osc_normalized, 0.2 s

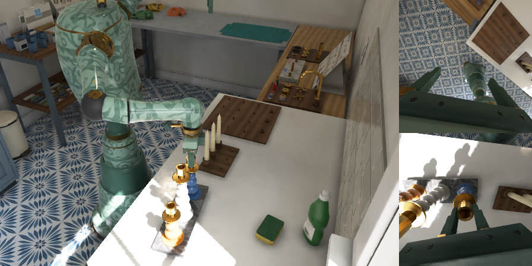R 387 -515 188, 0 0 -100, 9 100 0, 33. L 483 307 493, 1 0 -100, 0 -100 0, 110. Base. Camera 391 -1401 945, 2 81 -59, 100 -2 1

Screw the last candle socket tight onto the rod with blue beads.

[0.001, 0.003, 0.000, 0.000, 0.000, 0.049, 0.13, 0.000, 0.000, 0.000, 0.000, 0.000, 0.000, -1.00, 0.000, 0.000, 0.000]
